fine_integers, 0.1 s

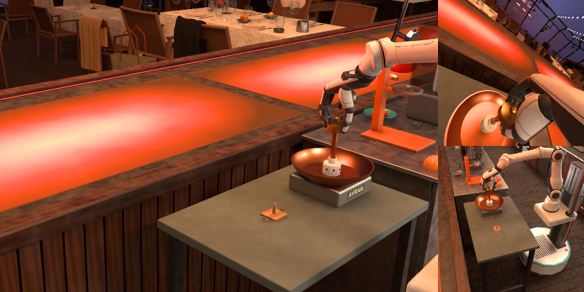R 626 -203 1057, 1 -3 -100, 94 -34 2, 46, tips 21 31 176, 34 99 178, 9 100 177, -14 61 80, -31 60 72. Base. Camera -265 1470 1673, 59 -72 -36, -76 -65 3
62600,-20255,105669,25472,17888,-134,4644,2134,3138,17611,3396,9854,17810,928,9970,17731,-1428,6069,7960,-3139,5961,7195,0,0,0

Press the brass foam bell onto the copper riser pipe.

62505,-20256,105135,25555,17942,-230,3176,2294,5698,17036,3271,8744,17509,887,8688,17353,-1481,6040,7933,-3081,5959,7180,-7,5,5
